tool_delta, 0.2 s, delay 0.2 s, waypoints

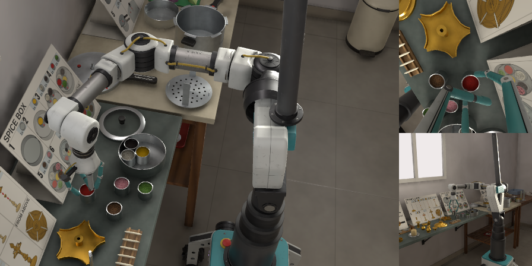R -222 1415 960, 0 100 0, -48 0 88, 65, tips 0 53 155, 27 16 201, -28 15 200. Camera 1479, 6 76 65, 100 -8 0

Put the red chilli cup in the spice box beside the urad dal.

R437514464499499510485t500500500i484498497m516498497
